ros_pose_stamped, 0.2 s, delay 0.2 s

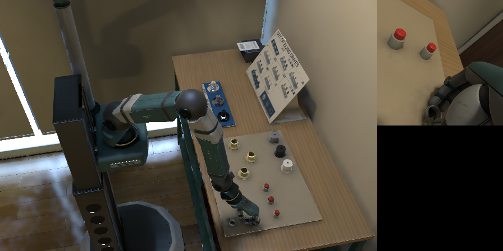R 493 -298 27, 0 0 -100, 80 -59 0, 19, tips 15 29 124, 24 62 126, 6 63 125. Base. Camera 120 -1072 1434, 13 68 -72, 98 -20 -1
pose: {position: {x: 0.4926, y: -0.2984, z: 0.0273}, orientation: {x: -0.893, y: -0.450, z: -0.001, w: 0.002}}
gripper: {position: 0.0188}
thumb: {thumb_x: 0.0151, thumb_y: 0.0287, thumb_z: 0.1244}
index: {index_x: 0.0240, index_y: 0.0616, index_z: 0.1257}
middle: {middle_x: 0.0062, middle_y: 0.0634, middle_z: 0.1252}
base: {forward: 0.0000, left: 0.0000, turn_left: 0.000}

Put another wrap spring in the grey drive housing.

pose: {position: {x: 0.4935, y: -0.2849, z: 0.0600}, orientation: {x: -0.887, y: -0.462, z: -0.001, w: 0.002}}
gripper: {position: 0.0040}
thumb: {thumb_x: 0.0161, thumb_y: 0.0374, thumb_z: 0.1224}
index: {index_x: 0.0231, index_y: 0.0572, index_z: 0.1246}
middle: {middle_x: 0.0057, middle_y: 0.0605, middle_z: 0.1244}
